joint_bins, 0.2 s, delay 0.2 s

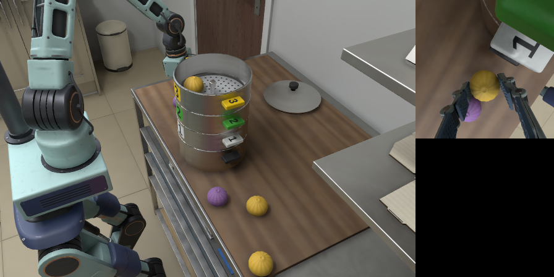R joints -62 32 -41 118 21 36 54, 429 174 73, 10 -10 -99, -70 -71 0, 53. Torso joints 345. Base. Camera 71 -755 789, 32 68 -67, 90 -43 -1

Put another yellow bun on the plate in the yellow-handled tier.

123 120 123 124 120 138 133 98 128 128 128 128
